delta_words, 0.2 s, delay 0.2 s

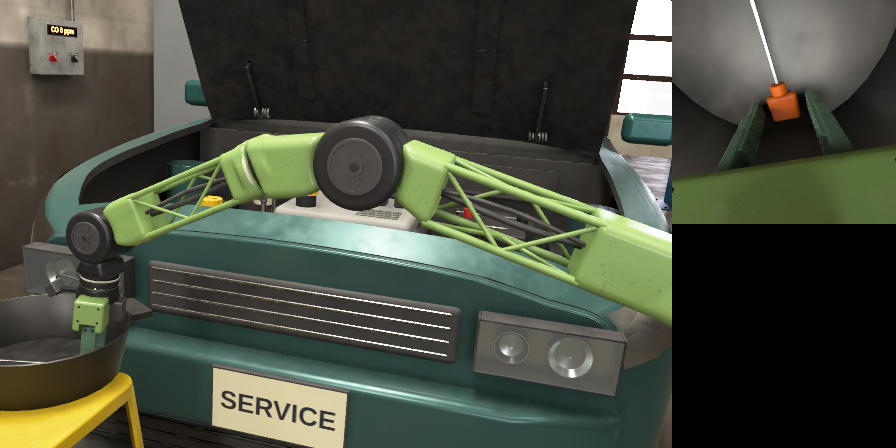R -392 531 1000, -11 99 -1, -9 0 100, 54. Base. Camera 1193, 2 24 97, 100 -6 0

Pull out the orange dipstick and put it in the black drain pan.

R right 2 up 18 open 1 B500500500
